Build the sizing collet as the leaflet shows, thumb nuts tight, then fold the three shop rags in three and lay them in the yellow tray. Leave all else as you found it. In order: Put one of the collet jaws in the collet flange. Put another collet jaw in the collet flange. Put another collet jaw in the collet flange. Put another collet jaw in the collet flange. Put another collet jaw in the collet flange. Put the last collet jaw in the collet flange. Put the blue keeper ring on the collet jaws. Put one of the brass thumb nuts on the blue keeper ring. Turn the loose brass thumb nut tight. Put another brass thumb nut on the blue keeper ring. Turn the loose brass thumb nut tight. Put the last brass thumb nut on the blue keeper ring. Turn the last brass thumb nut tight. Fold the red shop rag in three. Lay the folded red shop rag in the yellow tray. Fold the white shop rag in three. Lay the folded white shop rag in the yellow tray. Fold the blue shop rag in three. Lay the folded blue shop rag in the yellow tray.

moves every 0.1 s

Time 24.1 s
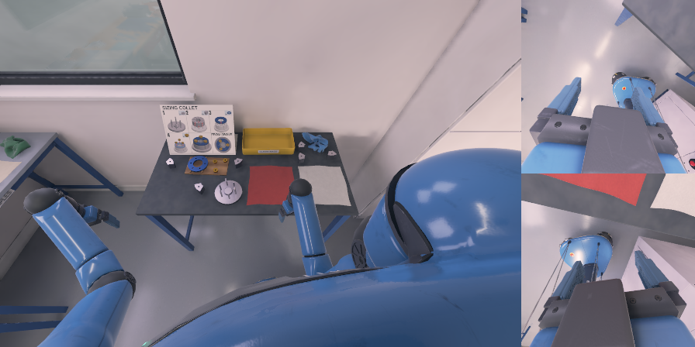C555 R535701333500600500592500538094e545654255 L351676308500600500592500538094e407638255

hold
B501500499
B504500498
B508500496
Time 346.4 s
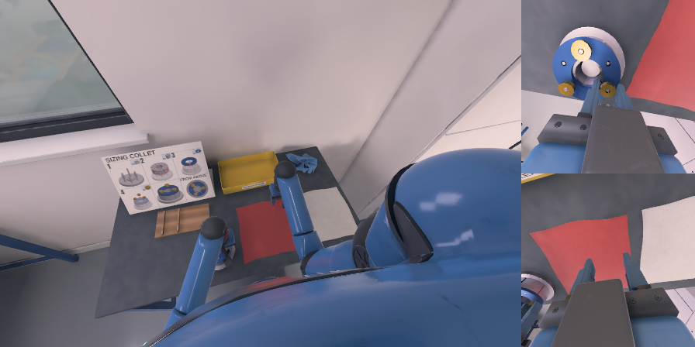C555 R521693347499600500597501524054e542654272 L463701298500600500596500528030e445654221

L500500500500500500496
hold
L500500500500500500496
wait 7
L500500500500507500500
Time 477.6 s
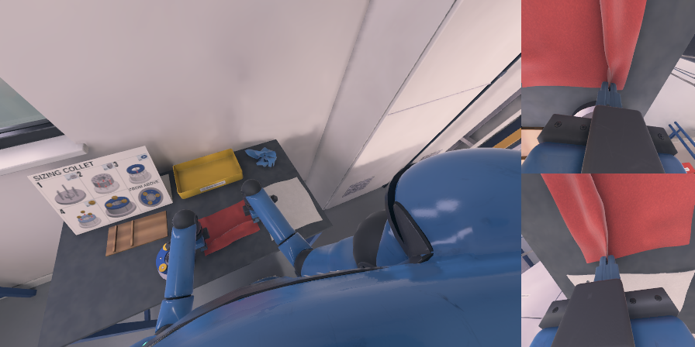C555 R494709331505599487463514592002e537653272 L439708300505599487537486408002e444654227

R498498505503500500540 L498498505503500502540
R497499506501500501540 L497498506501500501529
R497500507501500501531 L497499507501500500500
R498500507 L497499507502500500500
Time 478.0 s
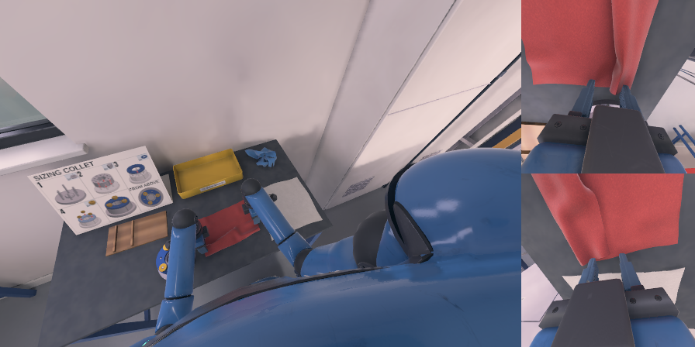C555 R493708333503600491462509592041e537653273 L438708302503600491538491408048e444654228

R498499506501500500500 L497499506502500501500
L498499504
L500499501
R500500500
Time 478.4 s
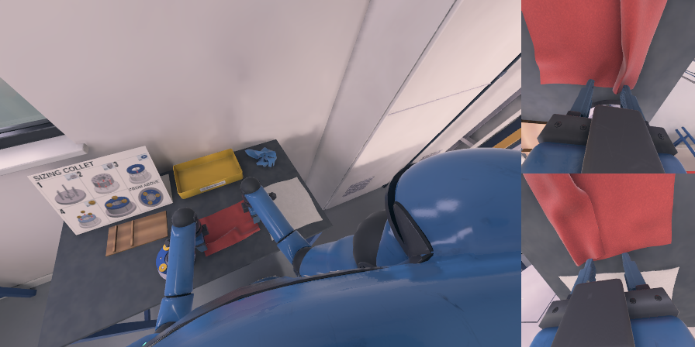C555 R492708335503600493463508592051e536653274 L437707304502600493538493408050e444654229

hold
hold
hold
R500497500 L500500499501500500492
R500495500501500501500 L501500498
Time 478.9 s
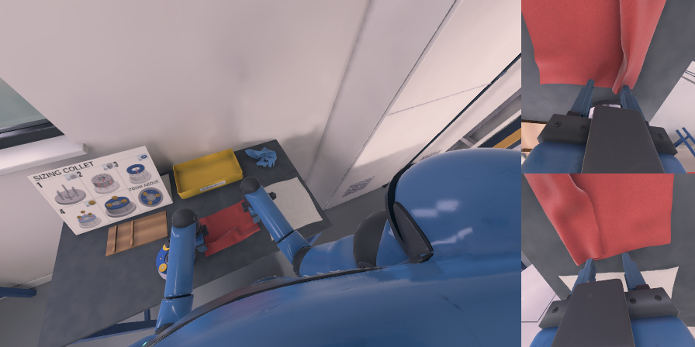C555 R492708335504600493463508592051e536653274 L438707304502600494538494408050e444654228

R500494500 L501500497501500500500
R500495500 L501500496501500501492
R500495500 L501500496501500501500
R499494501501500500500 L501500497502500500492
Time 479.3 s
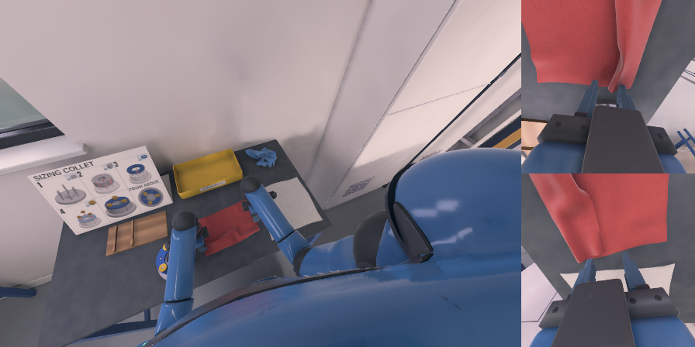C555 R492705336503600494462507592051e536653274 L438707303501600496538495408036e444654226

R499494501 L501500498502500500500
R500495500 L501500498501500500492
R500495500 L501500497501500501500
R500494500501500501500 L501500497502500501492
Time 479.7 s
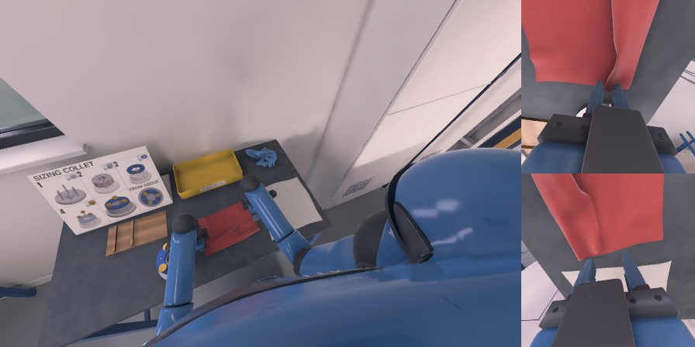C555 R492703336503600494462506592051e536653274 L438707302500600498538498407020e445654224

R500494500 L501500497
R500495500 L501500497501500500495
hold
L500500500500500500497
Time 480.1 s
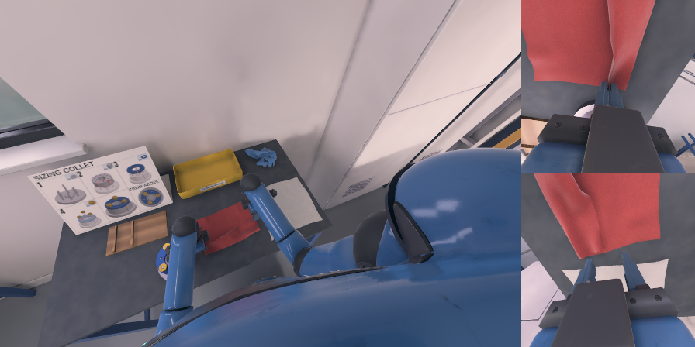C555 R492701336502600495462505593051e536653274 L439708301500600500538500407002e445654222

L500500500
hold
R500499500
hold
hold
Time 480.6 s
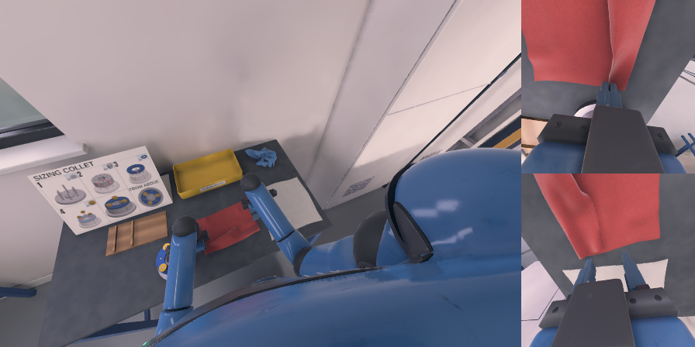C555 R492701336502600495462505593051e536653274 L439708301500600500538500407002e445654221

hold
L500499500502500500500
L501498499503500501500
L501497498505500502500
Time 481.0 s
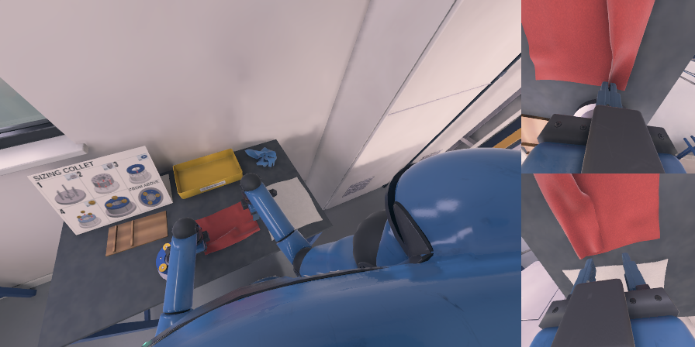C555 R492701336502600495462505593051e536653274 L439707300499600503538503407002e445654220

L501496498508500503500
L501496497509500504500
L501495497509500504500
L501495497509500504500
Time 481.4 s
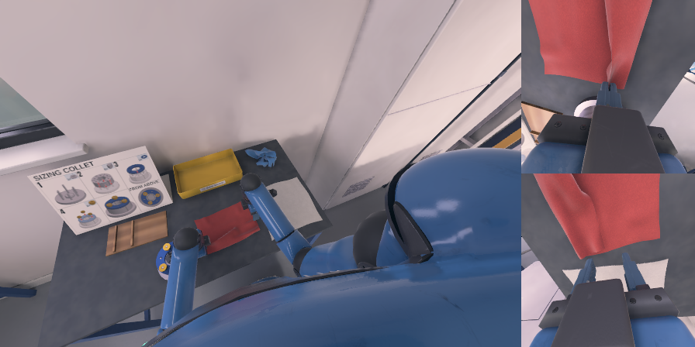C555 R492701336502600495462505593051e536653274 L439705300494599514537516409002e445654211

L501496498508500503500
L501497498506500502500
L501498499504500502500
hold
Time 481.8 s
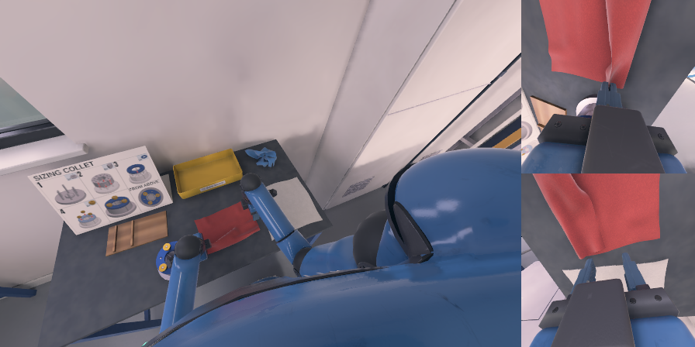C555 R492701336502600495462505593051e536653274 L440704299490597524537526411002e445653205

hold
hold
hold
L498499502499500499540
L497498505498500499540
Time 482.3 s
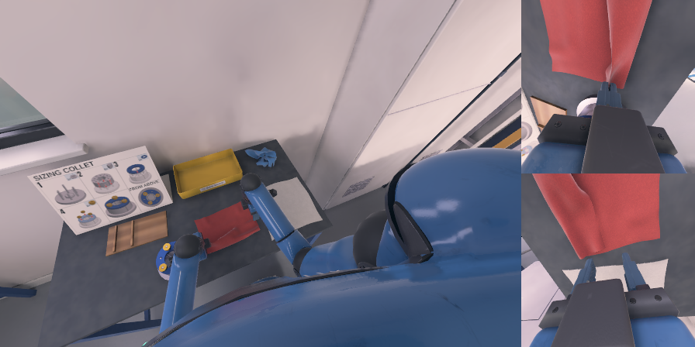C555 R492701336502600495462505593051e536653274 L439704299491597523537525410002e445653206

L498498506498500499540
L498498506497500499540
L497498506497500499540
L497498506498500499534
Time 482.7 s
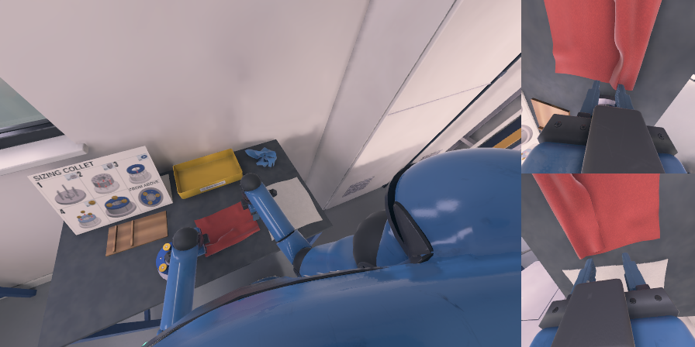C555 R492701336502600495462505593051e536653274 L438703302492598519537521409038e445654211

L498498505497500499500
L498498505497500499500
L498499503
hold
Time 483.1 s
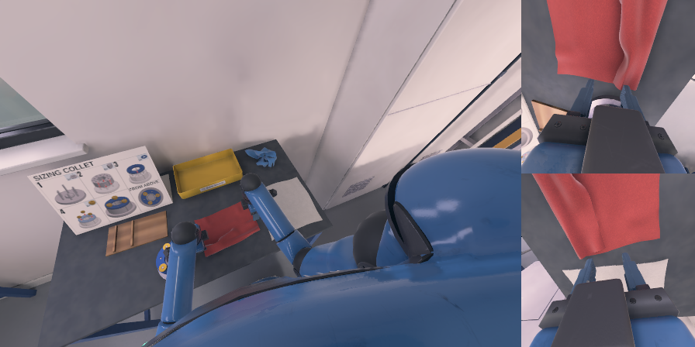C555 R492701336502600495462505593051e536653274 L437703304494598516537517409050e445654215

hold
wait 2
L503499500499500499492
L506499499497500499500
L510498499495500498500
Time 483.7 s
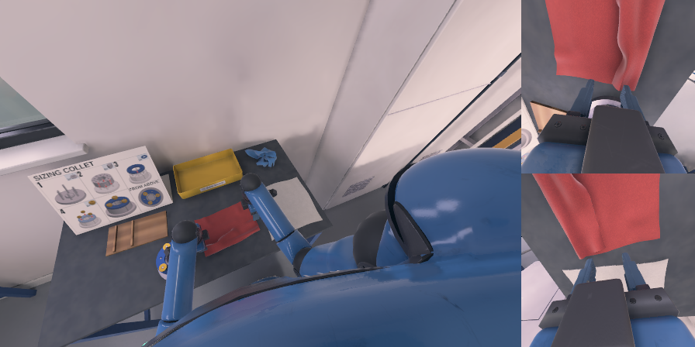C555 R492701336502600495462505593051e536653274 L439702304494599514537515408050e445654216

L513498499493500497500
L515499500494500497500
L515500501496500498492
L515500502497500499500
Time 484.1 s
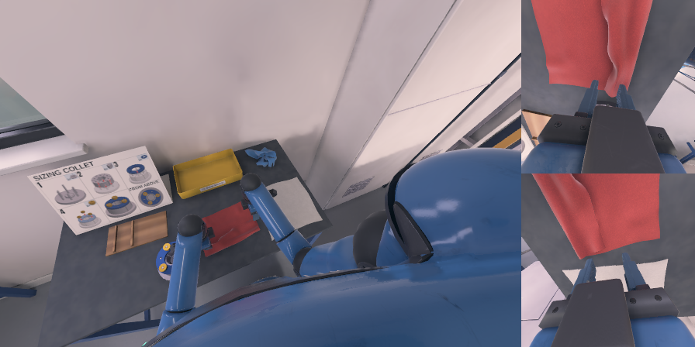C555 R492701336502600495462505593051e536653274 L445702304498600506538506408034e445654221

L515501502497500499494
L514502502497500499500
L514502502498500499500
L513505502498500499500
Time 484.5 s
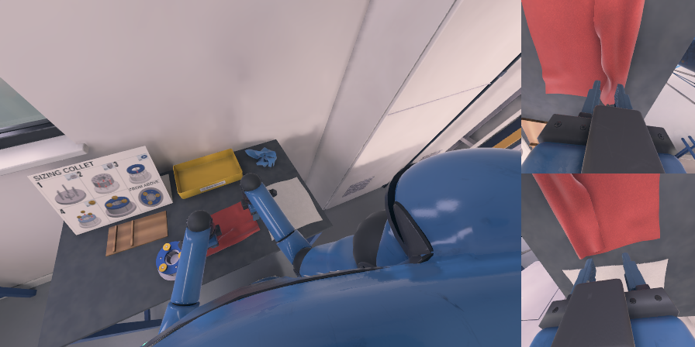C555 R492701336502600495462505593051e536653274 L450703305499600502538502407028e445654225

L510508502
L505511501
L502513500500500499500
L500510500
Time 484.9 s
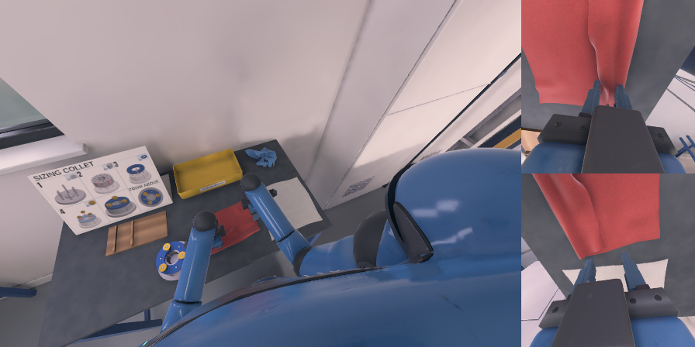C555 R492701336502600495462505593051e536653274 L454708305500600500538500407028e445654226

L500506500
hold
hold
hold
L500500500500500500492
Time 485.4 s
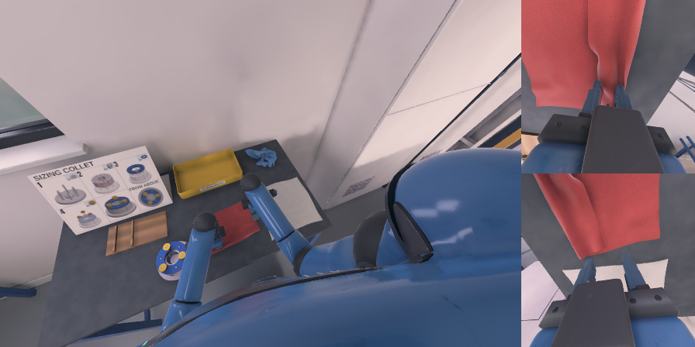C555 R492701336502600495462505593051e536653274 L454709305500600500538500407028e445654226

hold
hold
L500500500500500500492
hold
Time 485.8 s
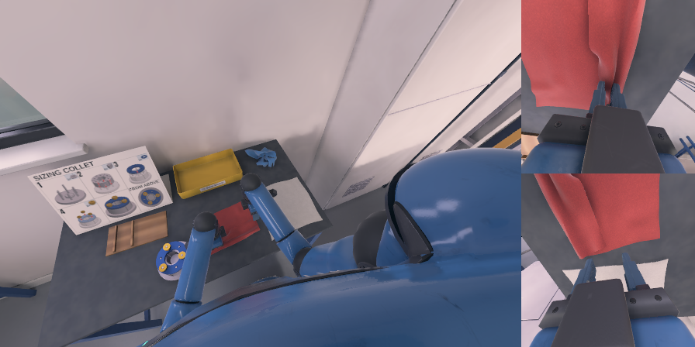C555 R492701336502600495462505593051e536653274 L454709305501600500538500407013e446654226

L500500500500500500495
hold
L500500500500500500497
hold
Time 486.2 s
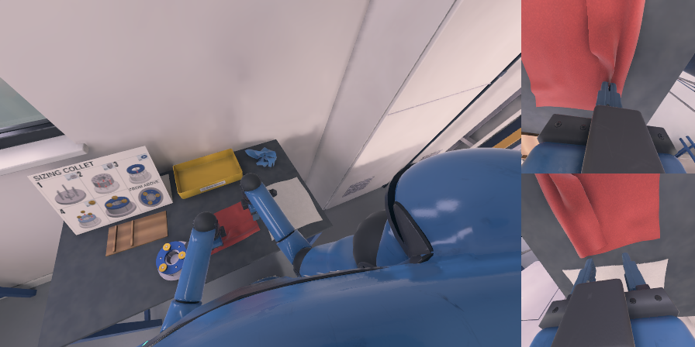C555 R492701336502600495462505593051e536653274 L454709305501600500538500407002e445654226

hold
hold
L500499500500500500497
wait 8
L500499500502500501500
L500498500504500502500
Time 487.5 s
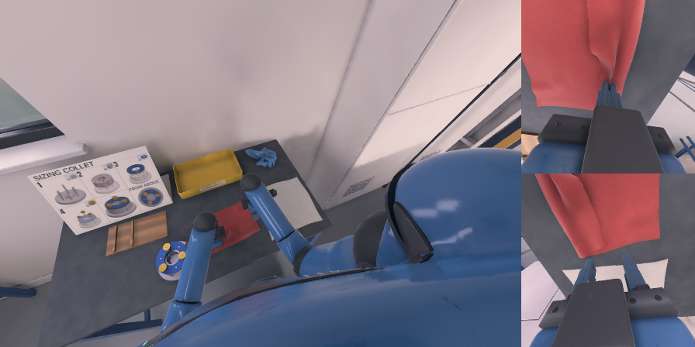C555 R492701336502600495462505593051e536653274 L454709305500600501538501407002e445654225

L500496500507500503500
L499495499510500504500
L499495500511500505500
L499495501511500505500
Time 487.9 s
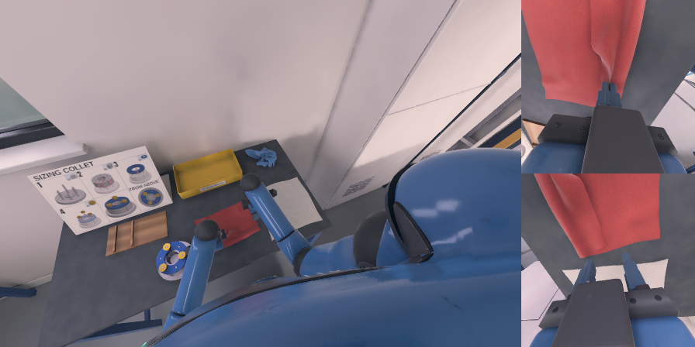C555 R492701336502600495462505593051e536653274 L454707305494599514537516409002e445654218

L499496502511500505500
L499497502511500504500
L499497502511500504500
L499497503511500505500
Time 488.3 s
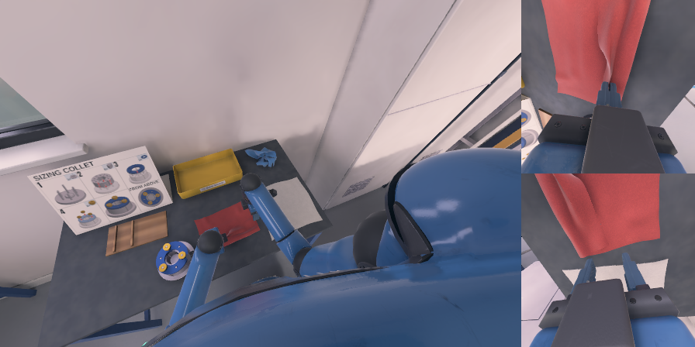C555 R492701336502600495462505593051e536653274 L453706306487594531536533413002e443654210

L499497503511500505500
L499497502511500504500
L499497502511500504500
L499497502511500504500
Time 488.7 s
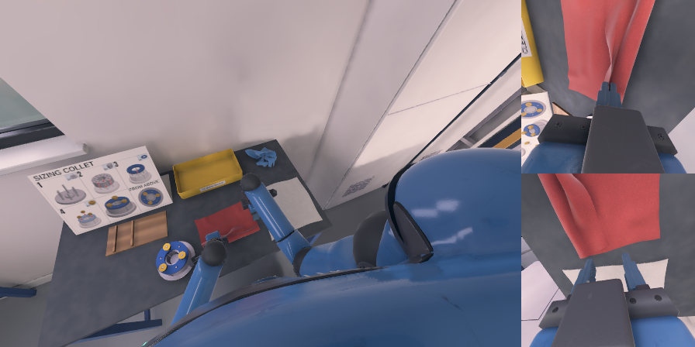C555 R492701336502600495462505593051e536653274 L453704308481587546533550420002e440653205

L499497502508500503500
L500498501505500502500
hold
L500500500501500501500
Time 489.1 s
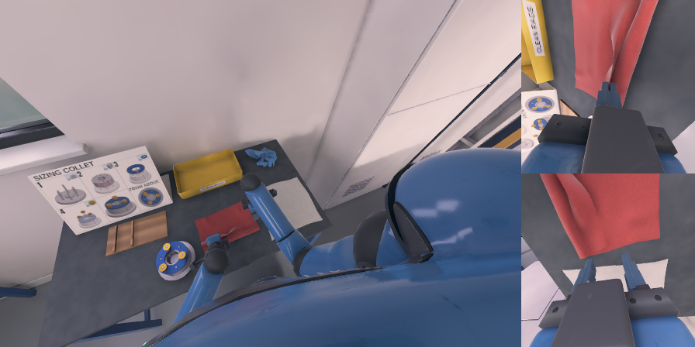C555 R492701336502600495462505593051e536653274 L453704308478582553531557424002e438652202

hold
hold
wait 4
L500500501
L499501502
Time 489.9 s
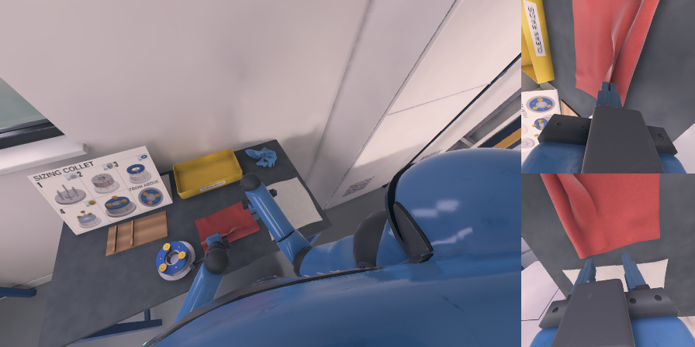C555 R492701336502600495462505593051e536653274 L453704308478582553531558425002e438652202

L498502504
L497502506
L497503506500501499500
L498504506
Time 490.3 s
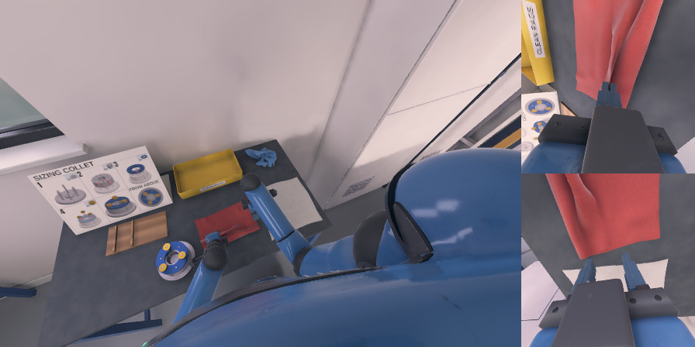C555 R492701336502600495462505593051e536653274 L452705311479582553531557424002e439653203

L498506504500500500500
L499506502
L500506500
L501505497
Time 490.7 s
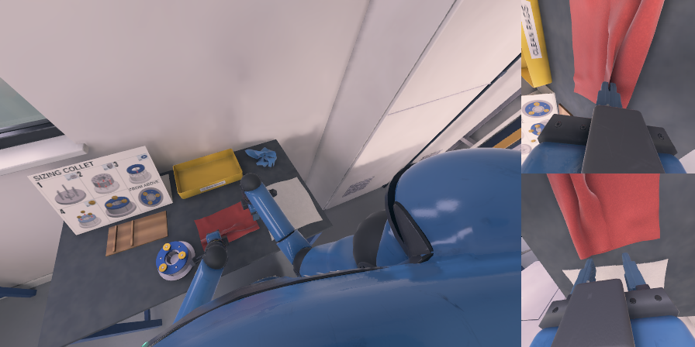C555 R492701336502600495462505593051e536653274 L451708312479582553531557424002e440653204

L502504494
L503503493
L503502495
L501501497
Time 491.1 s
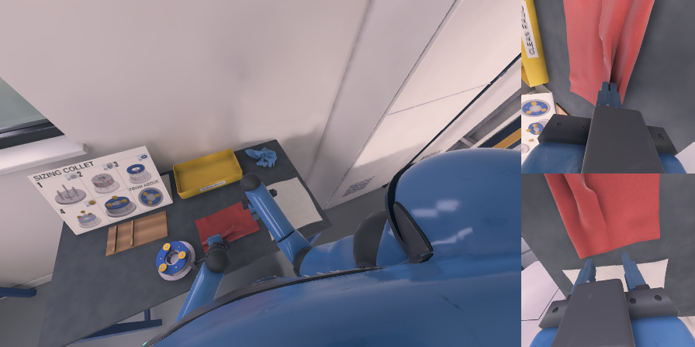C555 R492701336502600495462505593051e536653274 L452709309479582553531557424002e439652203

hold
L500500500
hold
hold
L500500500500500500532
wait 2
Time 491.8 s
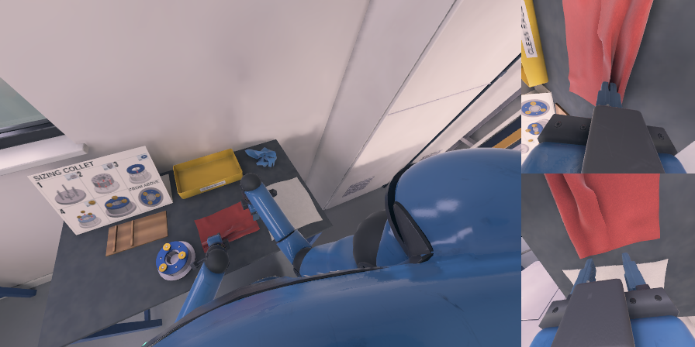C555 R492701336502600495462505593051e536653274 L452709309479582553531557424002e439652203

hold
hold
hold
L500506496498500500500
hold
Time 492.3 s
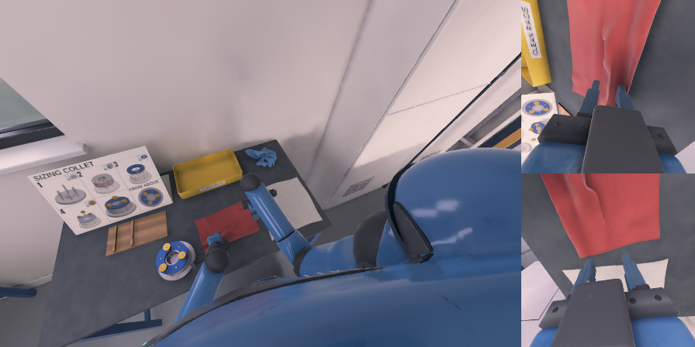C555 R492701336502600495462505593051e536653274 L452708310478581554530558425032e439652203

hold
L499505498
L499504500
L498502502
L497500503
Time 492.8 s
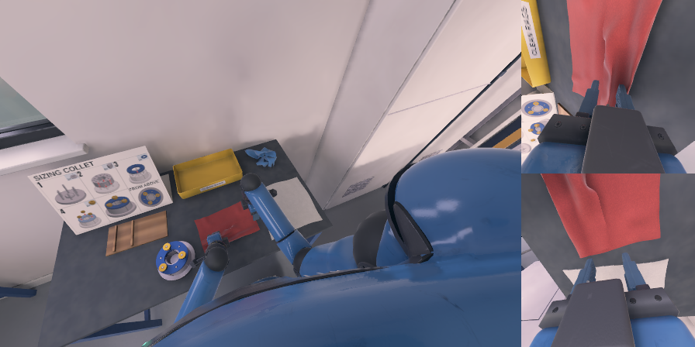C555 R492701336502600495462505593051e536653274 L452708310479582553531557424034e439653204

L497498505
L498495505499500500500
L499494503497500499500
L499493501496500498500
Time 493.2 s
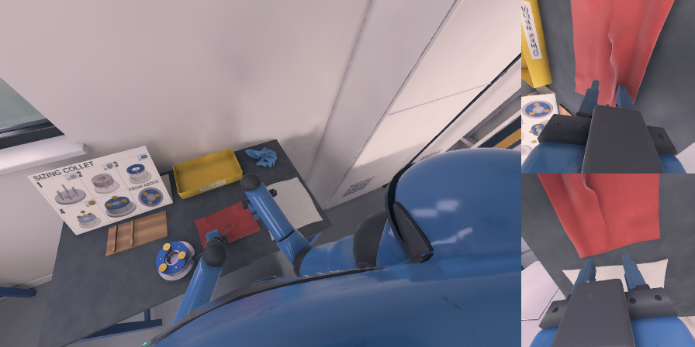C555 R492701336502600495462505593051e536653274 L451706312479583551531555423034e440653205

L499493500496500498500
L500493500496500499500
L499493501496500499500
L499494501496500498500
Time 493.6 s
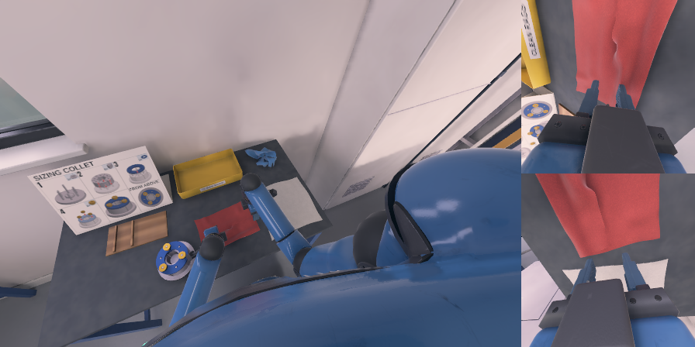C555 R492701336502600495462505593051e536653274 L451703312482587545532549419034e442653208

L499496500497500499500
hold
hold
hold
R499500502500499500492 L497499501498499499507
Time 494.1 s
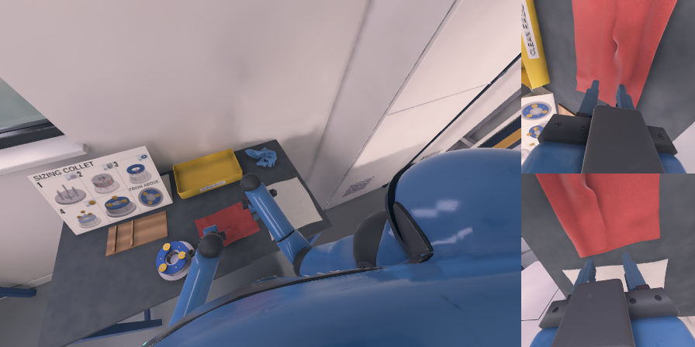C555 R492701336502600495462505593051e536653274 L451702312482588543533547418034e442654209

R496500505 L493499503496499498500
R492500509501499500500 L487499507494498497500
R489500512501498500500 L481499509491497496500
R488500514500497501497 L479498510490497495500
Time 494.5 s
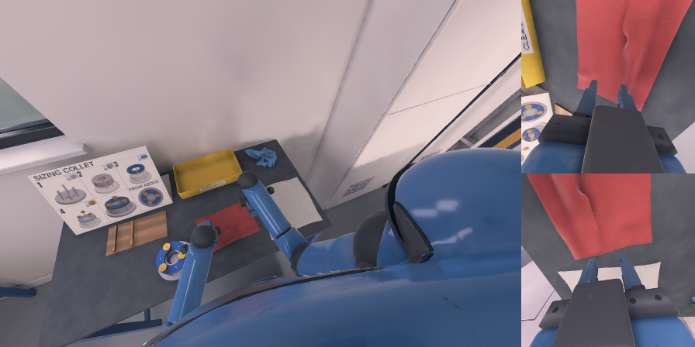C555 R489701340502600496460504592043e533652277 L445702315485593534537537415041e444654216

R488500514500497501500 L479498510489497495500
R489501514501498500500 L480499511489498496500
R489502513501498500500 L482501512489498496500
R490504513 L483504513489498495500
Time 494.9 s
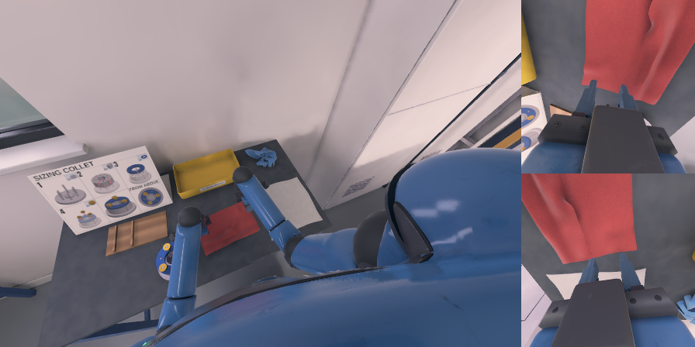C555 R483701346502600497457504590041e529650283 L436701320491598518543520412041e445654230

R490507513 L485507514489499495500
R491508513 L486509514489500495500
R492508512 L487508514490500495500
R494506509501500500500 L490506510493500496500
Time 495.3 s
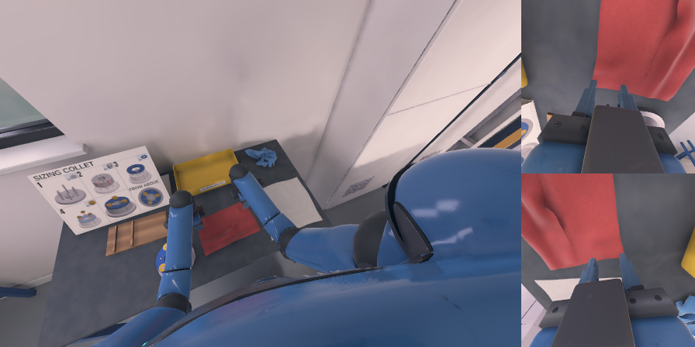C555 R479705351502600497456504590041e525648288 L430705326500600501544501410041e441651246

R496504505 L494503506496500498500
L498501502498500499500
hold
hold
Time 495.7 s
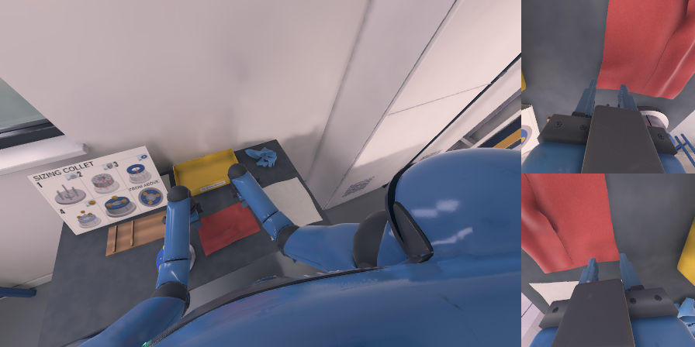C555 R478706353502600497456503590041e524648290 L428706327502600497544496410041e440649250

L500499500
hold
R500501501 L499501501500501501500
R500503501 L499503502
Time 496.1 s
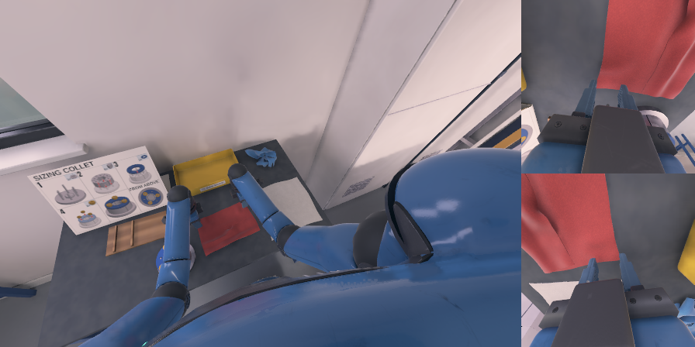C555 R478706353502600497456503590041e524648290 L428706328501600497544497410041e440649250

R500505502 L499505503500502500500
R500507502500499501500 L498506503500504500500
R499508502 L498508503
R500508501 L498508502501502500500
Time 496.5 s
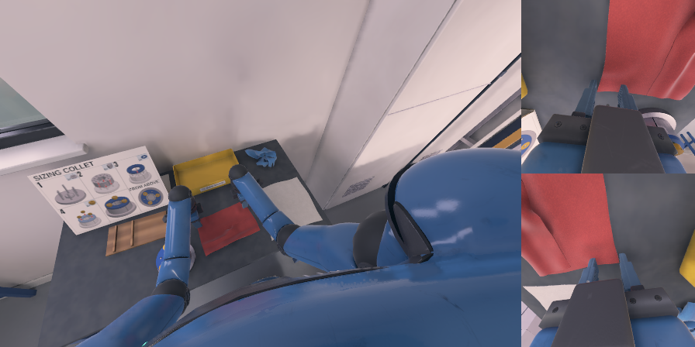C555 R478709354501600497456503590041e524647290 L427709329501600497540496408041e440648252

R500505501 L499506501
R500503500 L500504499500500500500
hold
R500500500
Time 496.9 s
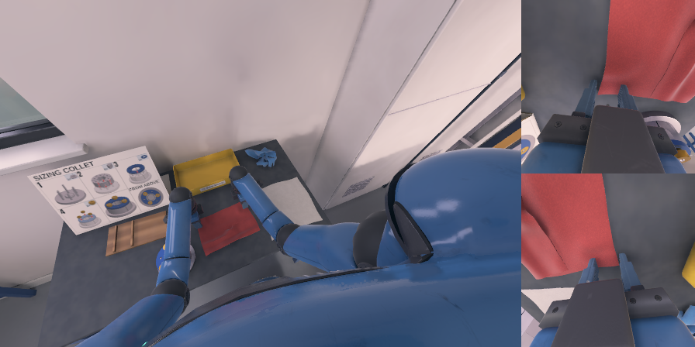C555 R478711354501600497456503590041e524647291 L427711329501600497539497408041e440648252

R500500500
hold
L500500500
R500501500 L500501500
R500503500 L500503500
R500504500 L500504500
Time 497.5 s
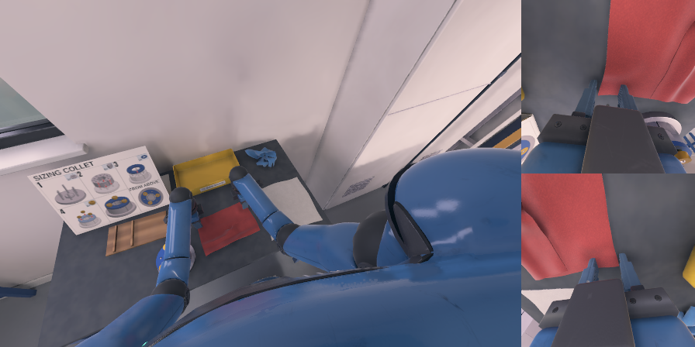C555 R478712354501600497456503590041e524647291 L427712329501600497539497408041e440648252

R500505500 L500504500
hold
hold
hold
hold
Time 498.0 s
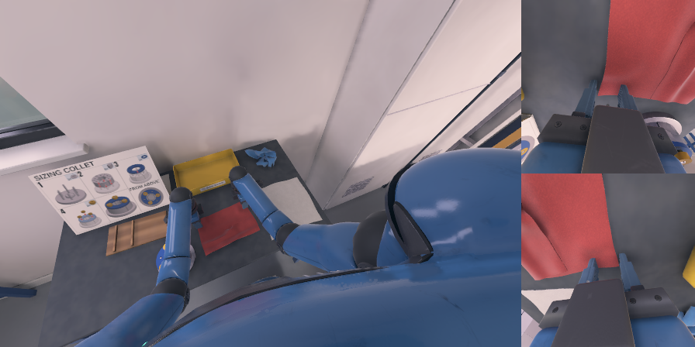C555 R478712355501600497456503590041e523647292 L427712330501600497539497408041e439648253

hold
R500504499500500500492 L500504499500500500492
R501504498 L501504498
R502504496 L502504496
R502504495 L502504495
